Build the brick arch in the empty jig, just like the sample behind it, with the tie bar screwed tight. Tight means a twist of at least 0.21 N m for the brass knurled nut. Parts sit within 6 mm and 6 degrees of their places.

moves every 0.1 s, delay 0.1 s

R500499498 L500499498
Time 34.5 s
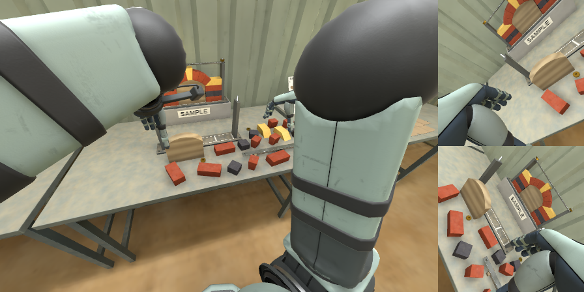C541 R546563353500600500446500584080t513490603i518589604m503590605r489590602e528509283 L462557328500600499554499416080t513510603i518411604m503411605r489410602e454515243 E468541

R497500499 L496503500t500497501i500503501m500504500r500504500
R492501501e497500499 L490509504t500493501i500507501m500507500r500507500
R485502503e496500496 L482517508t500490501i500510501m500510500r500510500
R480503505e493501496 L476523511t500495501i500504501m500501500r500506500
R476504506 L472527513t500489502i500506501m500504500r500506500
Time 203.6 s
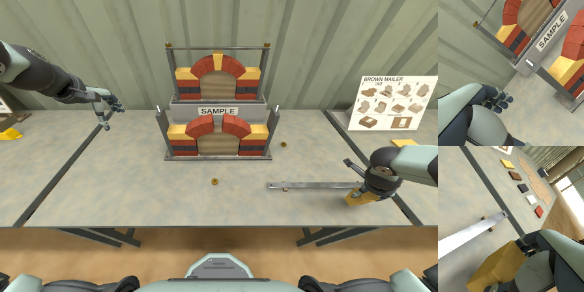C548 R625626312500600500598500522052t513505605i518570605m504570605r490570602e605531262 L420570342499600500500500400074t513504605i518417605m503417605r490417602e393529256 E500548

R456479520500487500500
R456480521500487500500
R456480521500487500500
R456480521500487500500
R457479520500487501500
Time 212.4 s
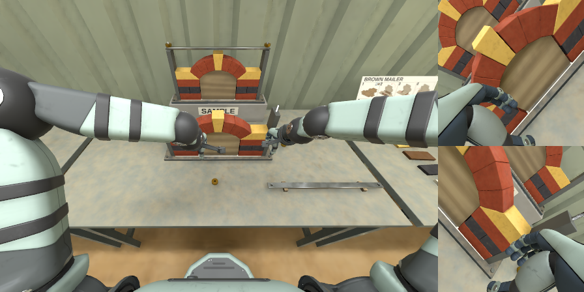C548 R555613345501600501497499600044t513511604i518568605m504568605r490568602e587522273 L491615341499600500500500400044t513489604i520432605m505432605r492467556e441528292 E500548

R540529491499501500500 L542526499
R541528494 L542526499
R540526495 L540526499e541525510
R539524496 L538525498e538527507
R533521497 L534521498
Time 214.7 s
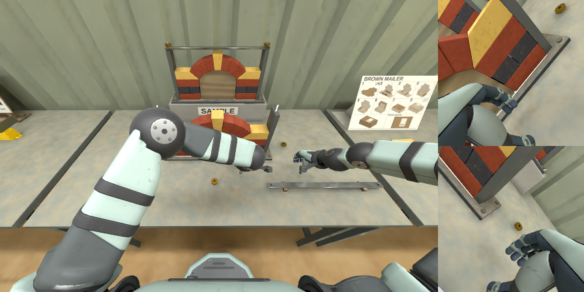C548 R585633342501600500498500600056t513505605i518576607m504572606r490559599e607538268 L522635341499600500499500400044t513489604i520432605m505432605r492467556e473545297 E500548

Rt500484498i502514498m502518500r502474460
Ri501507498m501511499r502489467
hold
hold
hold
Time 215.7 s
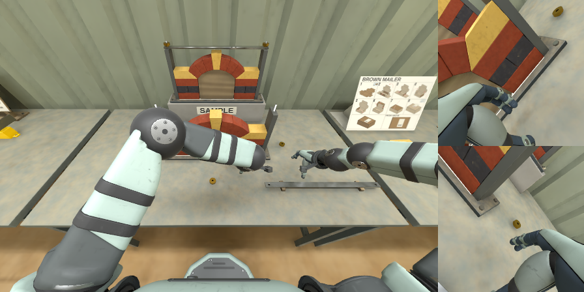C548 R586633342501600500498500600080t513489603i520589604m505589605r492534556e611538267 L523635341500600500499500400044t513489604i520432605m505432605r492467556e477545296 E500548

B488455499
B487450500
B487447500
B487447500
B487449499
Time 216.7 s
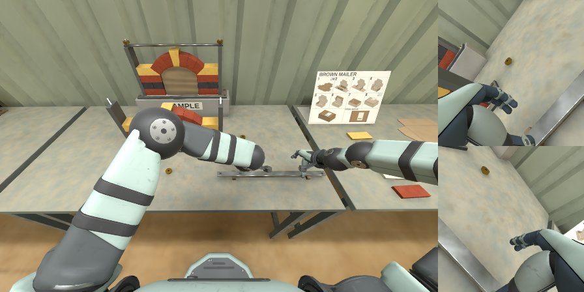C548 R584633342500600501498499600080t513489603i520589604m505589605r492534556e606538269 L522635341499600500499500400044t513489604i520432605m505432605r492467556e472545298 E500548

hold
hold
hold
hold
hold
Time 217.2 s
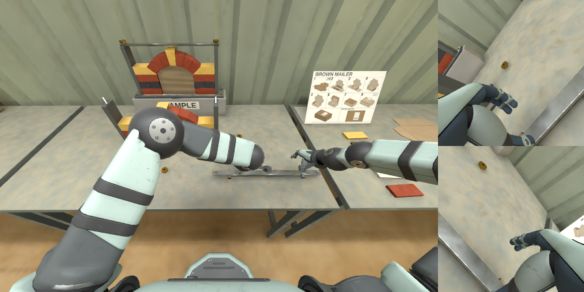C548 R585633342501600500498500600080t513489603i520589604m505589605r492534556e607538268 L522635341499600500499500400044t513489604i520432605m505432605r492467556e473545297 E500548

hold
hold
hold
hold
hold
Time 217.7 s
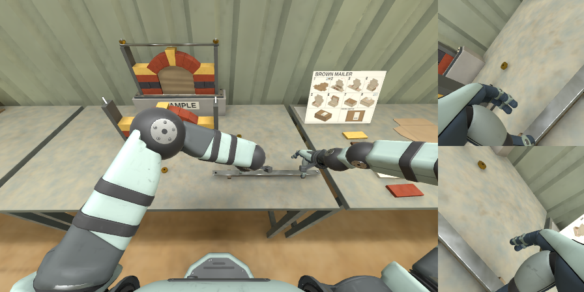C548 R585633342501600500498500600080t513489603i520589604m505589605r492534556e607538268 L522635341499600500499500400044t513489604i520432605m505432605r492467556e473545297 E500548

R500508498t500502501i500498501m500499500 L499508498t500498500i500502500m500502500e500511505
R501518497t500505501i500495501m500495500 L499517497t500499500i500501500e499519509
R500522498t500508501i500492501m500492500 L498522498500499500500t500495500i500503500m500502500r500500499e501520508
R499521499t500511501i500490500m500489500 L498522499t500499500i500501500r500499500e504519506
R499517499t500510501i500490500m500489500 L498518499t500496500i500505500m500504500e503515504
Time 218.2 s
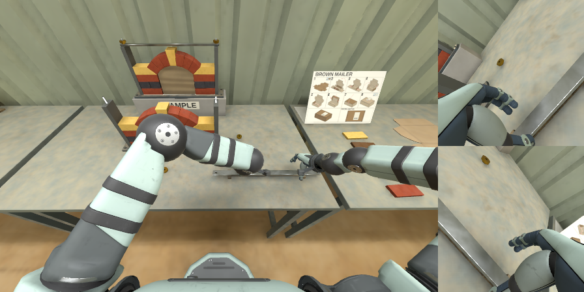C548 R585641342501600500498500600076t513494604i520582606m505584605r492534556e608543272 L522643341499600500500500400040t513486604i520434605m505434605r492466555e473553301 E500548

R499511498i500490500m500489500 L499511498t500494500i500507500m500507500e501511503
R499504498t500504499i500489500m500489500 L499505498t500491500i500510500m500510500e500509503
Rt500503498i500489500m500488500 Lt500489500i500509500m500511500r500501500e500504501
Rt500506499i500489500m500488500 Lt500496500m500505500
Rt500509500i500489500m500488500 Lt500501500i500503500m500505500
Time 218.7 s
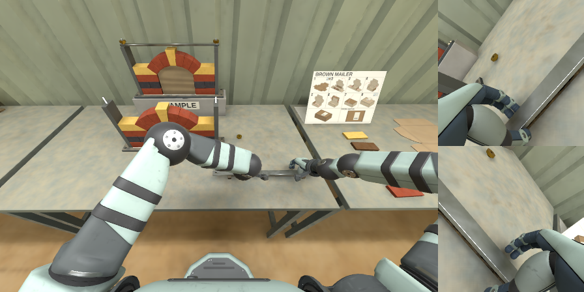C548 R585645342500600501498499600046t513506605i520565605m505564605r492534556e608545273 L522647341499600500500500400021t513478605i520444606m505444606r492466556e473556302 E500548

Rt500511500i500488500m500488500 Lt500495498i499504499m500502499
Rt500511500i500494500m500494500 Lt501487497i499506498m500505498r500500498
R499499499t500511500i500494500m500499500 Lt501481494i499508497m499507496
Rt500511500i500501500 L499499498m499507497r500500497
Rt500500499i500497499m500497499 Li499509497m499508497
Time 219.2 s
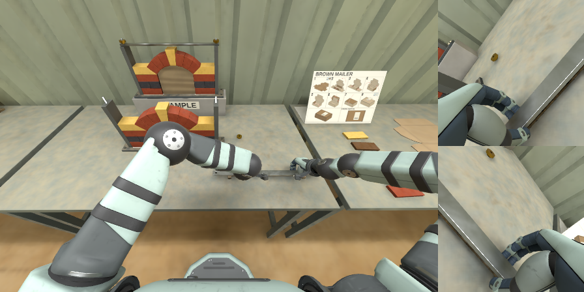C548 R585645342500600501498499600022t513521605i520555606m505556606r492534556e608545273 L522647340499600500500500400019t513477604i520445605m505445605r492466553e473556301 E500548

Rt500503498i499495498m500494498r500500498 Lr500500498
Rt501508497i499490497m500491497 Lr500500498
Rt501514496m500492497r500500497
R499497499 L499497499m500508497r500500498
R499493499t501516496i499492498m499492498r500500498 L499493499
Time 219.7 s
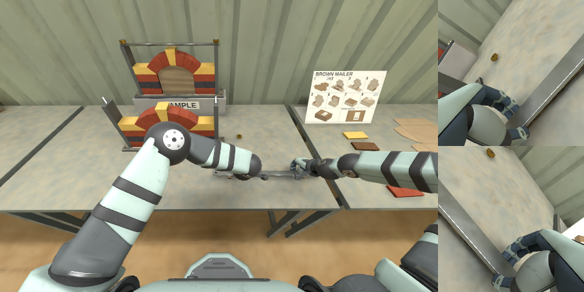C548 R585645342500600500498500600019t513521604i520553605m506553605r492534553e608545273 L522647340499600500500500400019t513477604i520445605m505445605r492467551e473556301 E500548

R499487499i498491498r500500498 L499488499t502483495r500500498
R498480499m499492497r500500498 L498480499
R497473499r500500498 L497472499
R495465500 L496466499r500499499
R494459501r500500498 L494461499
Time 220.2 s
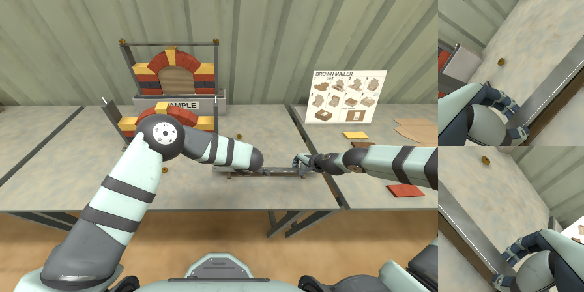C548 R584634342501600501498499600019t512521604i520553605m505552605r492534550e606538268 L521636340499600500500500400019t513477604i520445605m505445605r492466549e470548299 E500548

R492456501 L492456499
R491454500 L491454500
R490452501r500501498 L491453500r500499499e485478492
R489452502 L490453500
R487453502e489484489 L487454501
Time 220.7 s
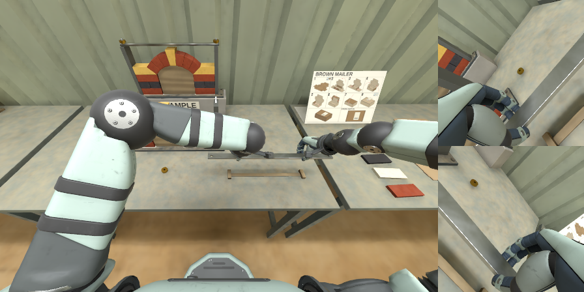C548 R580610343501600501498500600019t512521604i519552605m505552605r492534548e600525260 L517611341499600500500500400019t513477604i520445605m505445605r492465548e462534294 E500548

R483455502e487485492 L483456502
R477458503r499501499e481483496 L478458503e481476483
R472461505e478483501 L472461504e478477483
R467465506e476485504 L467465504e473484488
R464469507501500500500e474486506 L463470505e471489490
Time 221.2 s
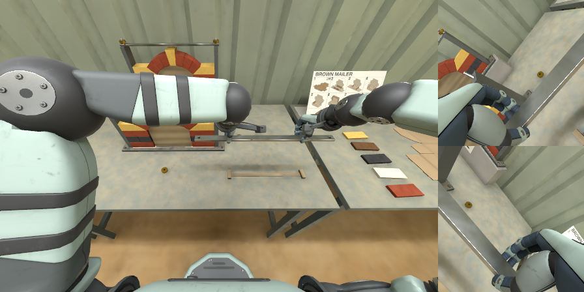C548 R567588345501600500498500600019t512521604i519552605m505552605r491536547e590517258 L504590344499600500500500400019t513477604i520445605m505445605r492465547e449523287 E500548

R461473507 L461473507
R459475507 L459475507
R458478507 L458479507
R458480507 L457481507
R457483508 L456484507
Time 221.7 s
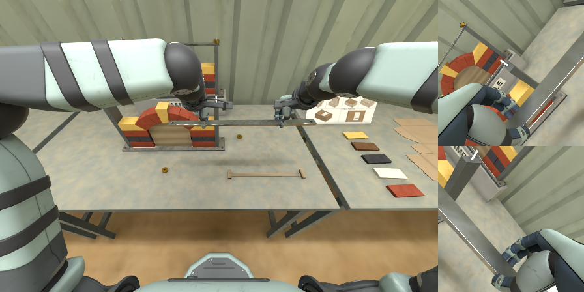C548 R545576350501600501498499600019t512521604i519552605m505552605r491536547e574510262 L482578349499600500500500400019t513477604i520445605m505445605r492465547e432519281 E500548

R456485508 L456485507
R456486507 L456486507
R457486507 L456486507
R457486508 L455488507e475508495
R457488508 L456489507
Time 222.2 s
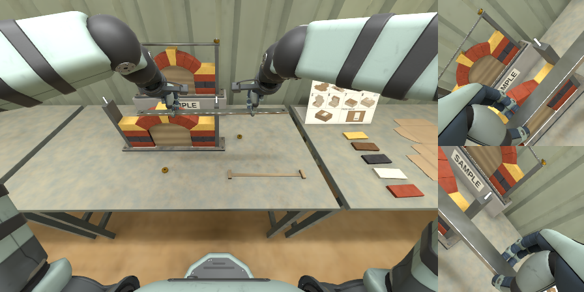C548 R518569355501600501498499600019t512521604i520552605m505553605r491536547e556510268 L455571354499600500500500400019t514477604i520445605m505445605r492465547e417521275 E500548

R456490508 L455490507
R459492507 L458492507
R463496506 L462496506
R468500505 L467500505
R475504504 L474503503
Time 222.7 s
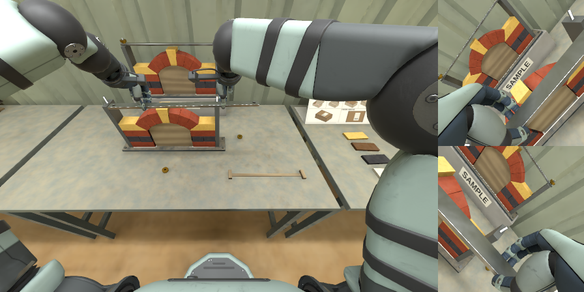C548 R497568359501600500498500600019t512521604i520552605m505553605r491536547e538515273 L434570358500600500500500400019t514477604i520445605m505445605r492465547e409525272 E500548

R482505503 L481505502
R489503501 L488503501
R495501500 L494501500
hold
R502498498 L501498498
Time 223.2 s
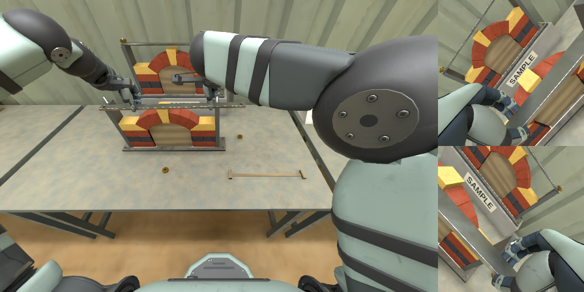C548 R491570361501600500498500600019t512521604i520552605m505553605r491536547e532518276 L428572359499600500500500400019t514477604i520445605m505445605r492465547e405527271 E500548

hold
hold
Lt500483495r500499499 B502501500
B509506500
B521514500
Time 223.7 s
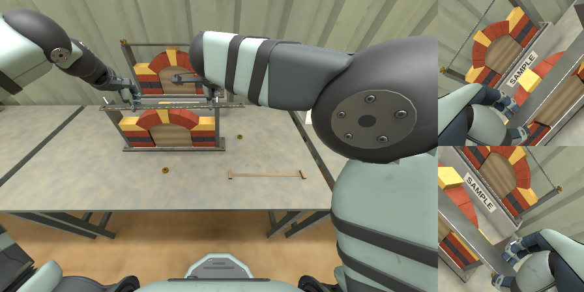C548 R491570361501600501498499600019t512521604i520552605m505553605r491536547e532518276 L428571360499600500500500400019t513477604i520445605m505445605r492464546e405527272 E500548

B532521501
B539527501
B542529501
B541527501
B536524501
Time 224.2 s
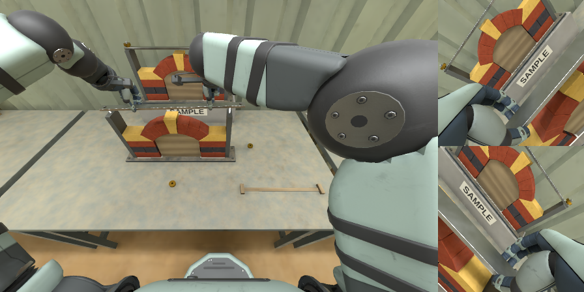C549 R491571360501600500498500600019t512521604i520552605m505553605r491536547e535518272 L429573359500600499500499400019t513477604i520445605m505445605r492464546e408527268 E500548

R506495493501500501500 B527518500
B516511500
hold
hold
R503501493 L503500494501500501500 B500500500
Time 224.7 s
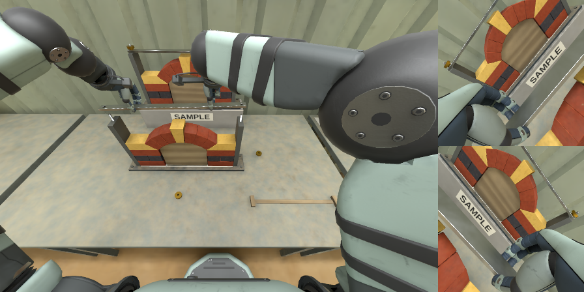C549 R492570360501600501498499600019t512521604i520552605m505553605r491536547e534517274 L429571359499600500500500400019t513477604i520445605m505445605r492464546e406527270 E500548

R503507494501501501500 L503505496501501501500
R501511496 L501509499
R501510496501501501500 L501508499501501501500
R502504495501501501500 L502502497501501501500
hold
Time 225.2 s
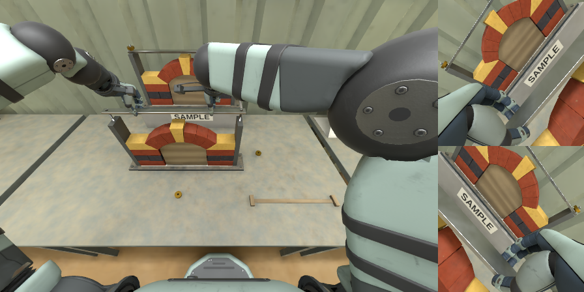C549 R492575358499600502500498600019t512521604i520552605m505553605r491536547e536516274 L429576358498600501499501400019t513477604i520445605m505445605r492464546e403528270 E500548

hold
hold
hold
L501499499
R502499498
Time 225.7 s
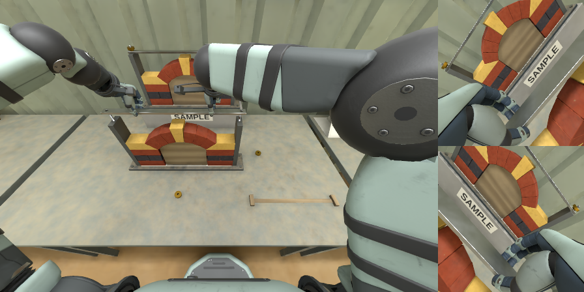C548 R492575358499600502500498600019t512521604i520552605m505553605r491536547e536516275 L429575358498600501499501400019t513477604i520445605m505445605r492464546e403528270 E500548

R503499497
hold
hold
R502498499t502516496m500491496r500501500
R502498499
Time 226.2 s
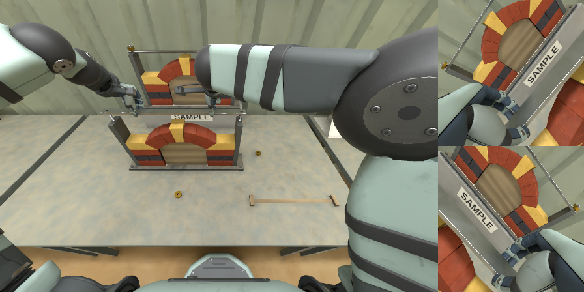C548 R492575358499600502500498600019t512521604i520552605m505552605r491536547e536516275 L429575358498600501499501400019t513477604i520445605m505445605r492464546e403528271 E500548

R502498500498500500500 L500499500499500500500
R501498502496500499500 L499500501496500500500
R500500502496500499500 L499501502495500499500
R501503500 L500502501
R502504498499500500500 L501503498
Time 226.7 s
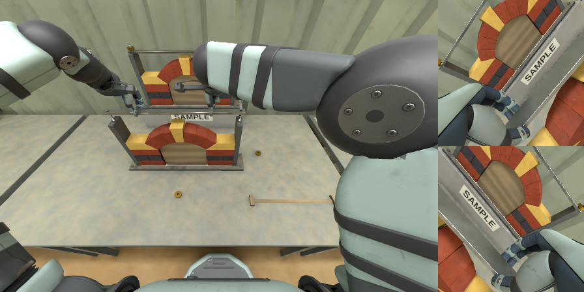C549 R492576359500600497500503600019t513521604i520552605m506552605r491536547e534518277 L429577359499600496499496400019t513477604i520445605m505445605r492464546e405528273 E500548

R502503497 L501503497
R502503497 L501503497
R502504498 L501504498
R502504499 L501504499
R501504499 L501503499
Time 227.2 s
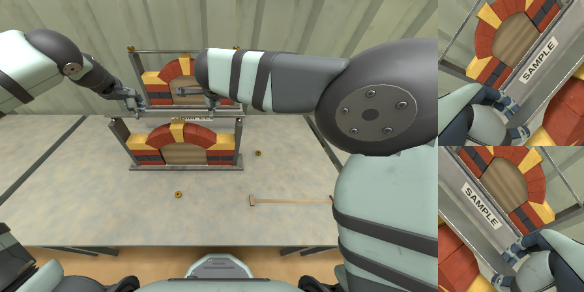C548 R492579359500600497499503600019t513521604i520552605m506552605r491536547e534519278 L429580359499600496499496400019t513477604i520445605m505445605r492464546e404529273 E500548

R501503498 L501503498t499483495
R502503497 L501503498
R502504498 L501503498
R502504499 L501503498
R502503498 L501503498
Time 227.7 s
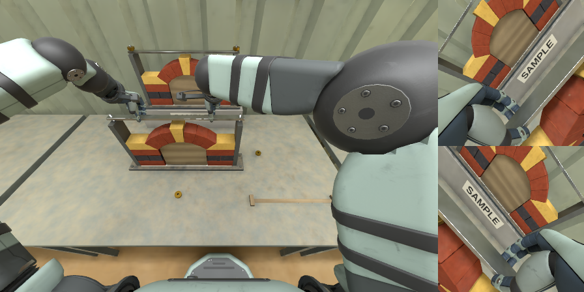C548 R492582359500600497500503600019t513520604i520552605m506552605r491536547e534519279 L429583359499600496499496400019t513477604i520445605m505445605r492464546e403530273 E500548

R502503498 L501503498
R502503498 L501503498
R502502498 L501501498
hold
L501499498
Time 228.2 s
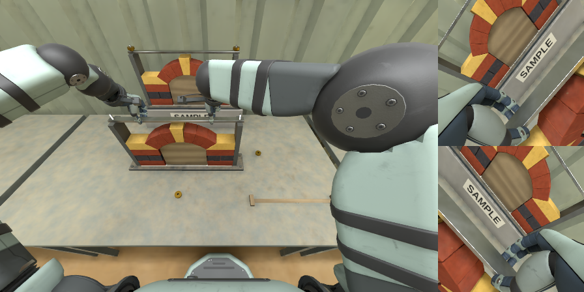C548 R492584359500600497500503600019t513520604i520552605m506552605r491536547e535519279 L429585359499600496499496400019t513477604i520445605m505445605r492464546e402531274 E500548

hold
R501498499i500493498
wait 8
R501500498t500509498i499496499m499495498 L501500498t500491498i499505499m500505498
R501501498t500501500i500499500m500499500 L500501498t500499500i500501500m500501500
R502501498t500499500i500501500m500501500 Lt500501500i500499500m500499500
